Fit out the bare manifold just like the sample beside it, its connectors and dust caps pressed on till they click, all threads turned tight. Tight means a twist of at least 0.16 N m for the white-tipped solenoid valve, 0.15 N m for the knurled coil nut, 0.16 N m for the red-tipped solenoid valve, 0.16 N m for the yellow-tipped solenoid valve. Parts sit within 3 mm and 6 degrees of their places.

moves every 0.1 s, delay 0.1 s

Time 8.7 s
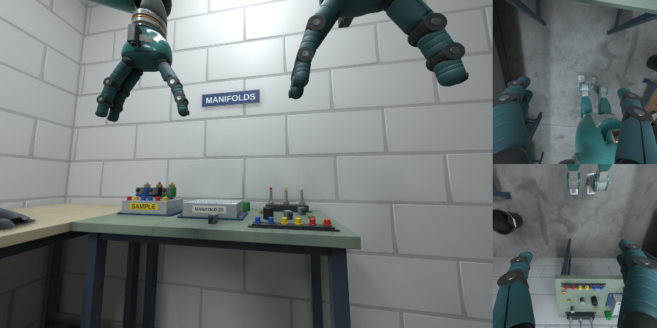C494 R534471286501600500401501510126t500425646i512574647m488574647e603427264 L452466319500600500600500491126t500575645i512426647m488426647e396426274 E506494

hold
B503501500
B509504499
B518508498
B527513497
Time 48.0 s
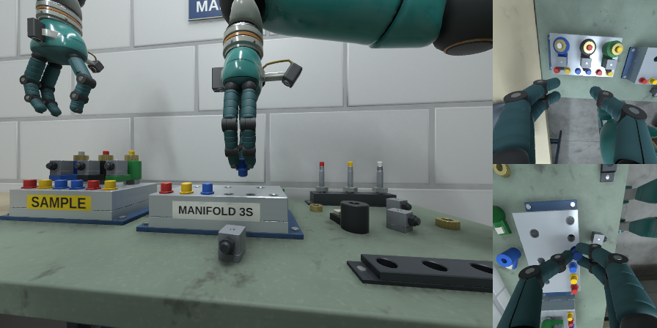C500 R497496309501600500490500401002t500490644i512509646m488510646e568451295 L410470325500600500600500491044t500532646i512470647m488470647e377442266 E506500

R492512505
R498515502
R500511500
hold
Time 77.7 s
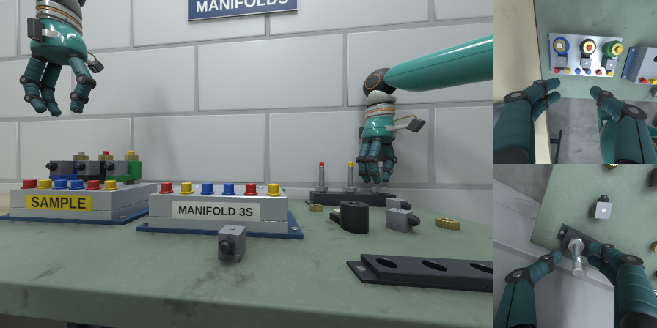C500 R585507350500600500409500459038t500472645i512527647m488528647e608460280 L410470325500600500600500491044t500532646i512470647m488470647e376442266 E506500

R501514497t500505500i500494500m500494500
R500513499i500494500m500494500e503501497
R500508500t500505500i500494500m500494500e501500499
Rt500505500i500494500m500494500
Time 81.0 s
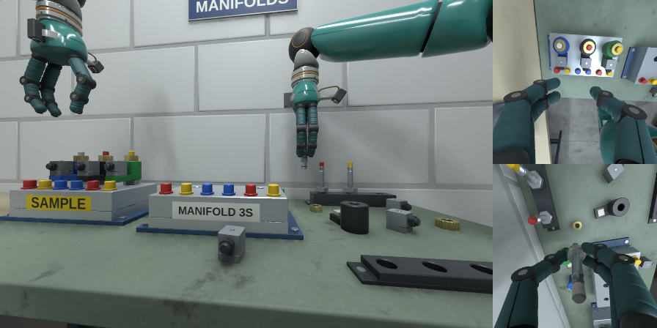C500 R531490340500600500484500401020t500480645i512517647m488518647e584452291 L410470325500600500600500491044t500532646i512470647m488470647e376442266 E506500

R443499490500471500500e458493507
R442500489500471500500e456496505
R442500489500471501500
R443500489500471501500
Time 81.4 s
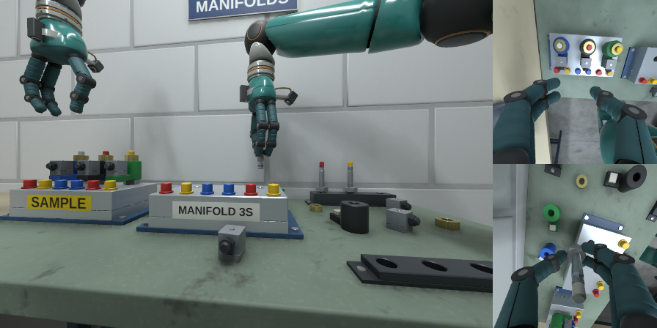C500 R503490335501600500533499406020t500480645i512517647m488518647e560448295 L410470325500600500600500491044t500532646i512470647m488470647e376442266 E506500

R445499490501472500500
R450501491501474500500
R463506493500481500500
R478511496500489501500
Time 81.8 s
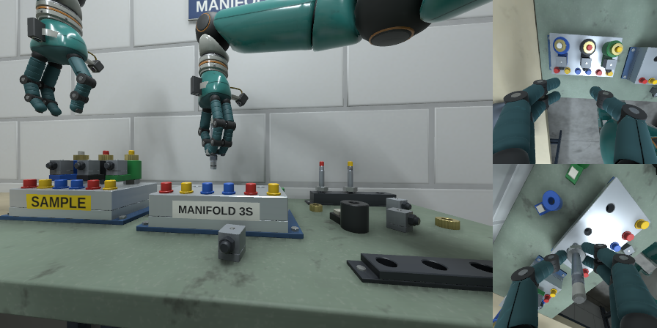C500 R482490331501600500565499424020t500480645i512517647m488518647e543449293 L410470325500600500600500491044t500532646i512470647m488470647e377442266 E506500

R490514499501495501500
R498515500e502505502
R501510500500500500500
R501503500
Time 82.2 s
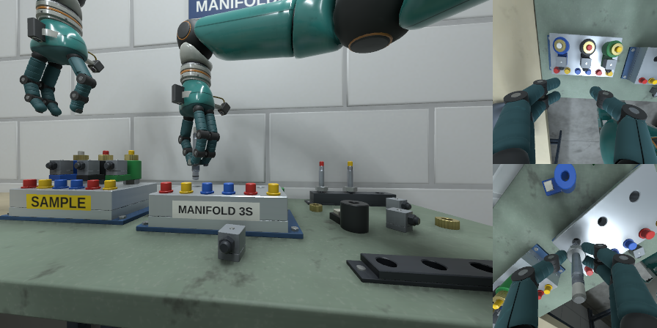C500 R476496330500600500573500432020t500480645i512517647m488518647e538451293 L410470325500600500600500491044t500532646i512470647m488470647e376442266 E506500

hold
hold
hold
R500503500499500499500
R501506501498500498500
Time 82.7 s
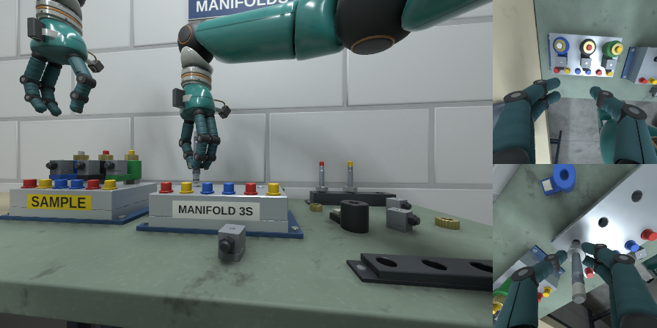C500 R476497330500600500573500431020t500480645i512517647m488518647e539452293 L410470325500600500600500491044t500532646i512470647m488470647e376442266 E506500

R501509501
R501510500
R500511500
R500512500
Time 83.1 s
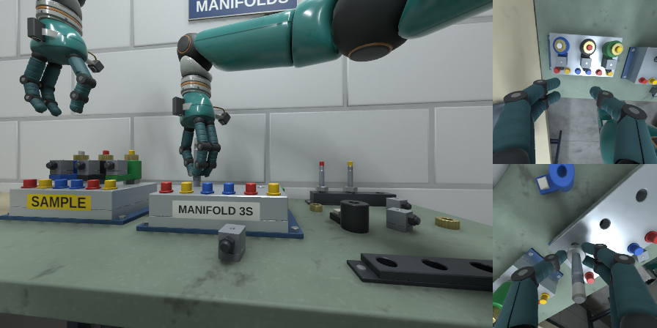C500 R476502330502600498573497432020t500480645i512517647m488518647e538454294 L410470325500600500600500491044t500532646i512470647m488470647e376442266 E506500

R500510500
R500506500
R500503500
hold
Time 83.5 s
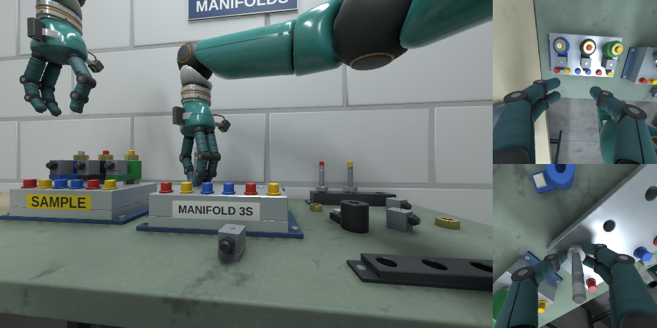C500 R476505330502600498573497431020t500480645i512517647m488518647e539456294 L410470325500600500600500491044t500532646i512470647m488470647e376442266 E506500

hold
R500500500499515500500t500513495i500489496m500490496
R501500501499531500500m500489496
R501500501500544500500e504498500
R501500500500552500500
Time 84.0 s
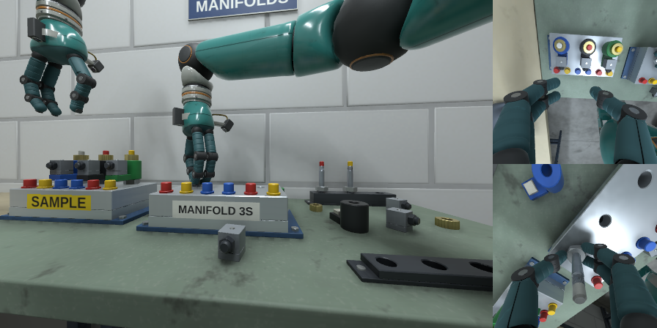C500 R476505330501600497548497412020t500480645i512517647m488518647e539456294 L410470325500600500600500491044t500532646i512470647m488470647e376442266 E506500

R501500500500556500500e504496501
R501500500500557500500
R501500500499557500500
R501500500499557500500e506498500
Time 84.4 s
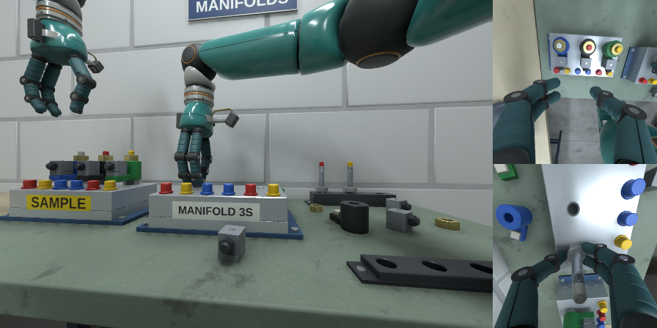C500 R477505330499600498477498403020t500480645i512517647m488518647e541456294 L410470325500600500600500491044t500532646i512470647m488470647e376442266 E506500

R501500500500557500500
R501500499500557500500e504495501
R501500499499557500500
R500500499499557500500e503493499
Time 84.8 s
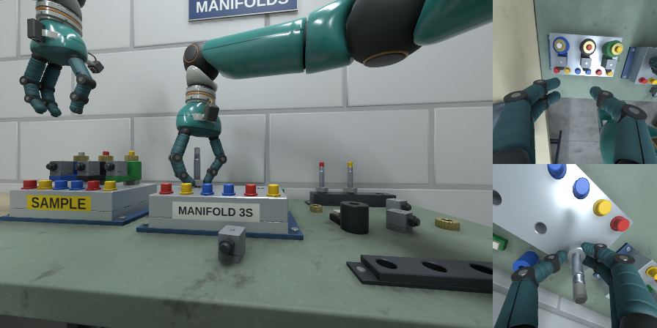C500 R477505330498600500407498463020t500480645i512517647m488518647e544454295 L410470325500600500600500491044t500532646i512470647m488470647e376442266 E506500

R500500499499557500500
R500500499500557500500
R500500500500557500500
R500500500499557500500e498495499
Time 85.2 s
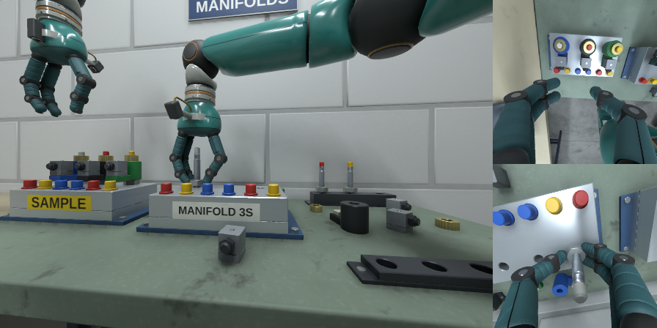C500 R477506329498600501407497537020t500480645i512517647m488518647e544452294 L410470325500600500600500491044t500532646i512470647m488470647e376442266 E506500

R500500500499557500500
R499500500500557500500e497493497
R499500500500557500500
R499500500499557500500
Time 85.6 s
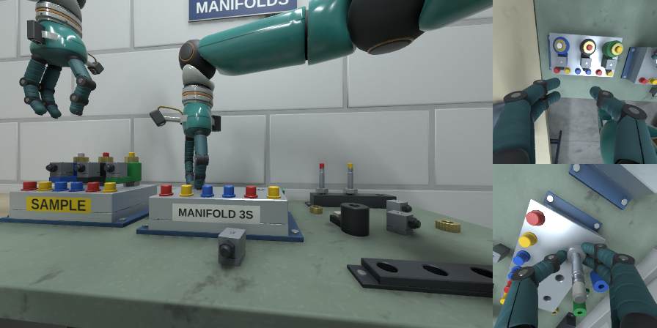C500 R476506329500600503477497597020t500480645i512517647m488518647e542450293 L410471325500600500600500491044t500532646i512470647m488470647e376442266 E506500

R499500500499557500500e494494497
R500500501500557500500
R500500501500557500500
R499500501499557500500e493495497
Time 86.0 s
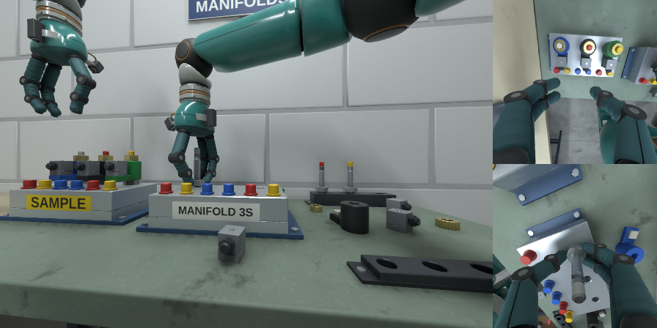C500 R476506329502600502550497587020t500480645i512517647m488518646e541448293 L410470325500600500600500491044t500532646i512470647m488470647e376442266 E506500

R500500501499557500500
R500500501500555500500t500510496i500492497m500492497
R500500501500548500500t500504499i500497499m500497499
R500500501500538500500t500499500i500501500m500501500e496497499
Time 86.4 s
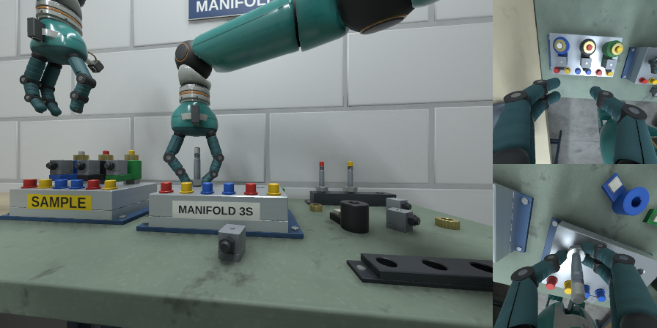C500 R476505330503600500599497511020t500480645i512517646m488518646e538446292 L410470325500600500600500491044t500532646i512470647m488470647e376442266 E506500

R500500500500521500500t500498500i500502500m500502500
R500500500500507500500t500497500i500504500m500503500
Rt500496500i500505500m500504500
Ri500506500m500505500
